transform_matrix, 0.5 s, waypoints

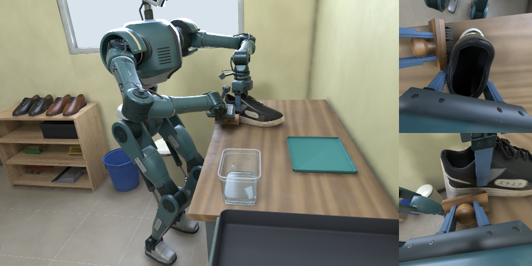R 362 10 46, -15 78 -61, 98 18 -1, 37. L 400 100 74, 0 2 -100, 1 100 2, 70. Base. Camera 853 -1054 517, -46 78 -42, 87 48 -7
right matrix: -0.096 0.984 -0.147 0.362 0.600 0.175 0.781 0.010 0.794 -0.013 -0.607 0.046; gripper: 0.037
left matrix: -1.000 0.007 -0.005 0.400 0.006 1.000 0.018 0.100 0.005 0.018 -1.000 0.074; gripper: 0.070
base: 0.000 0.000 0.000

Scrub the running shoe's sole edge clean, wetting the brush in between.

right matrix: -0.095 0.983 -0.160 0.328 0.593 0.185 0.784 0.012 0.799 -0.020 -0.601 0.047; gripper: 0.000
left matrix: -1.000 0.009 -0.005 0.400 0.009 1.000 0.012 0.098 0.005 0.012 -1.000 0.074; gripper: 0.061
base: 0.000 0.001 0.001
